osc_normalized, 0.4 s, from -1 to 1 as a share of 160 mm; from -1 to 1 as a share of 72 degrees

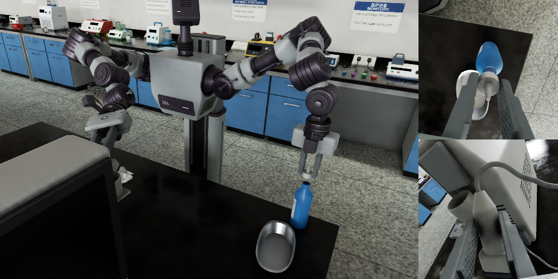R 687 170 285, 84 47 -29, 39 -87 -29, 29. L 334 603 183, -1 0 -100, 9 100 0, 27. Camera 1100 706 653, -78 -43 -45, -50 87 3

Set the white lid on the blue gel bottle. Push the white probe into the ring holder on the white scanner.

[0.124, 0.164, 0.402, -0.015, -0.266, 0.018, 1.00, 0.000, 0.008, -0.103, 0.002, -0.005, 0.000, 1.00]
